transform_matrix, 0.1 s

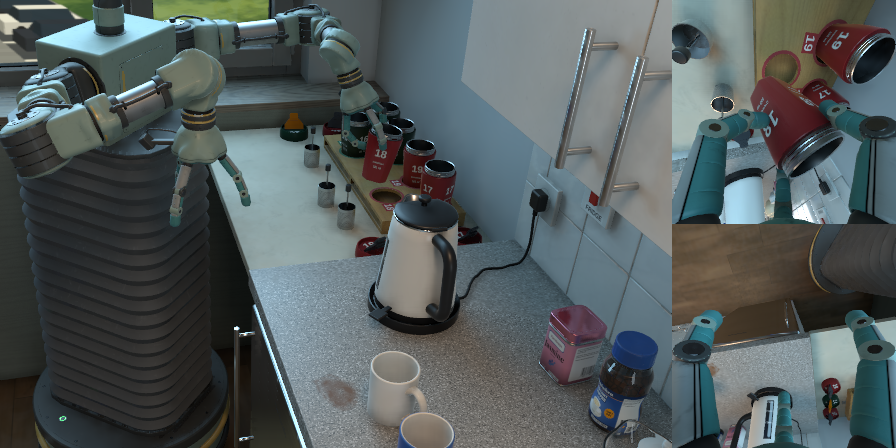R 439 -299 1124, 0 0 -100, 0 100 0, 142, tips 0 -82 147, 71 41 147, -71 41 147. L 564 277 1043, 43 4 -90, 20 97 14, 71, tips 0 52 146, 23 -14 143, -44 -27 147. Base. Camera 1125 -1365 1827, -31 80 -51, 91 40 6
right matrix: -1.000 0.000 -0.002 0.439 0.000 1.000 0.001 -0.299 0.002 0.001 -1.000 1.124; gripper: 0.142; thumb: 0.000 -0.082 0.147; index: 0.071 0.041 0.147; middle: -0.071 0.041 0.147
left matrix: -0.880 0.199 0.432 0.564 0.239 0.970 0.040 0.277 -0.411 0.138 -0.901 1.043; gripper: 0.071; thumb: 0.000 0.052 0.146; index: 0.023 -0.014 0.143; middle: -0.044 -0.027 0.147
base: 0.000 0.000 0.000

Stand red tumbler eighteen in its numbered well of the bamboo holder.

right matrix: -1.000 0.000 -0.001 0.439 0.000 1.000 0.001 -0.299 0.001 0.001 -1.000 1.124
left matrix: -0.805 0.241 0.543 0.582 0.343 0.935 0.094 0.302 -0.485 0.261 -0.835 1.011; gripper: 0.056; thumb: -0.001 0.021 0.139; index: 0.023 -0.014 0.144; middle: -0.014 0.011 0.131
